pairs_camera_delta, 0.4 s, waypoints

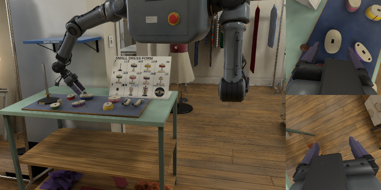R 532 -35 1409, 28 69 67, 86 12 -49, 94. L -410 -27 1651, 63 75 21, -2 29 -96, 84. Base. Camera 1327, -4 -95 -30

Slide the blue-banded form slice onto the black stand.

R: position x=+1 y=+0 z=-1 | L: position x=+25 y=+32 z=+10 rotation rx=+0.1 ry=+0.0 rz=+0.0 | base forward=+0 left=+0 turn_left=+0.0
